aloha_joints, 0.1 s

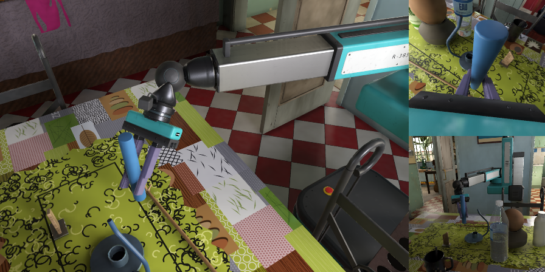R joints -71 89 253 37 -61 121, 210 895 119, -35 62 -71, 87 49 0, 30. Torso joints 564. Camera -281 989 731, 62 -37 -69, -52 -86 -1
[-1.236, 1.551, 0.253, 0.652, -1.070, 2.115, 0.24, 0.564]

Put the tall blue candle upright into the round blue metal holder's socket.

[-1.283, 1.551, 0.288, 0.666, -1.090, 2.082, 0.00, 0.564]
